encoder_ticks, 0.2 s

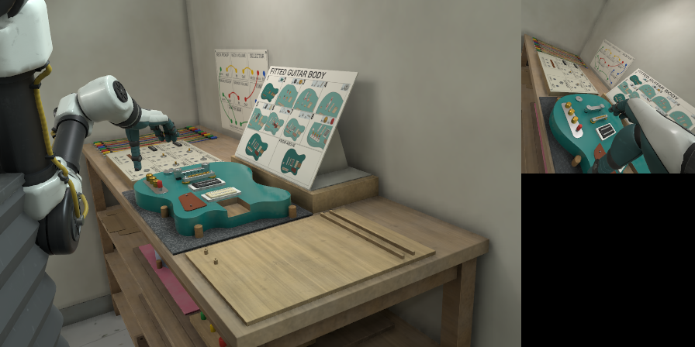R joints 14 -6 103 -29 -64 30, 549 -261 1019, 33 -8 -94, 81 -48 33, 96, tips 15 -12 123, 21 106 124, 4 106 125, -12 106 122, -27 101 104. Torso joints 457. Base. Camera -526 -383 1272, 95 -11 -30, -14 -99 -7
2203,1974,3225,1720,1319,2386,96,15,-12,123,21,106,124,4,106,125,-12,106,122,-27,101,104,457,0,0,2048

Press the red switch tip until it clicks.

2209,1976,3213,1720,1322,2390,96,15,-12,123,21,106,124,4,106,125,-12,107,122,-28,105,102,457,-55,0,2049
